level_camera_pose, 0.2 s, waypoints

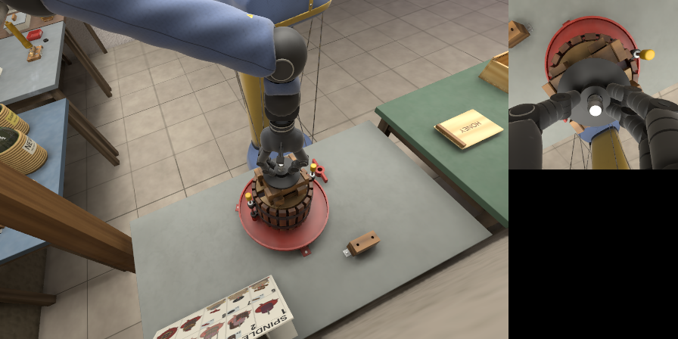R 16 595 404, -2 100 0, -98 -2 18, 35, tips 0 -29 177, 15 28 178, -15 29 178. Base. Camera 1631, -9 82 56, 99 11 0
R504649351498600500402498518035t500500500i500500500m500500500 B500500500

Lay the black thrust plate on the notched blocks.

R504649351499600500401499517048t500492500i500507500m500507500
